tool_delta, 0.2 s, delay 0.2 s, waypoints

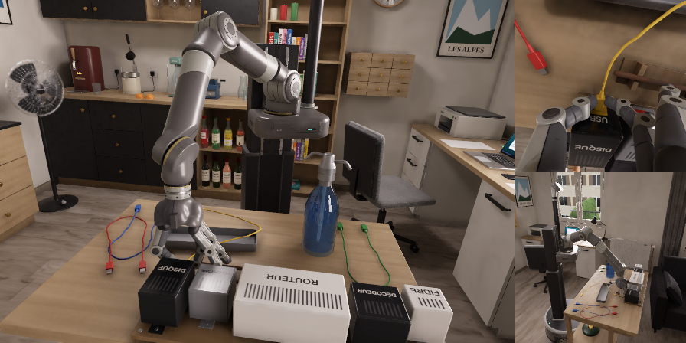R -163 500 646, 3 99 -16, 100 -3 4, 9, tips 0 -17 174, 30 107 171, 0 16 177, -30 94 176. Base. Camera 1354, 1 36 93, 100 -4 0

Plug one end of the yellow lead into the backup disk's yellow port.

R499502500499501500503t500498500i500501499m500502500r500500500 B500500500
